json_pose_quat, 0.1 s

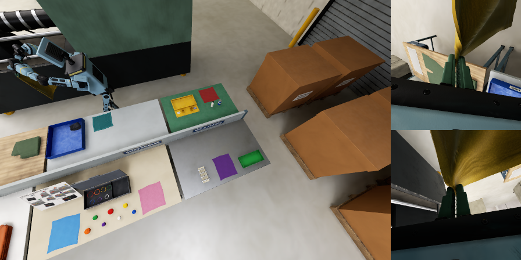R 634 -185 568, 62 1 -79, 14 98 11, 4. L 633 64 567, 61 -1 -79, -76 26 -59, 5. Base. Camera -900 2020 1829, -20 -40 -90, -94 35 6
{"right": {"position": [0.634, -0.185, 0.568], "rotation": [0.324, 0.084, 0.942, 0.032], "gripper": 0.004}, "left": {"position": [0.633, 0.064, 0.567], "rotation": [0.253, -0.576, 0.752, -0.200], "gripper": 0.005}, "base": [0.000, 0.000, 0.000]}

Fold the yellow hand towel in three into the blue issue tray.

{"right": {"position": [0.632, -0.185, 0.569], "rotation": [0.325, 0.084, 0.941, 0.032], "gripper": 0.006}, "left": {"position": [0.631, 0.065, 0.567], "rotation": [0.253, -0.576, 0.751, -0.200], "gripper": 0.006}, "base": [0.011, 0.000, 0.000]}
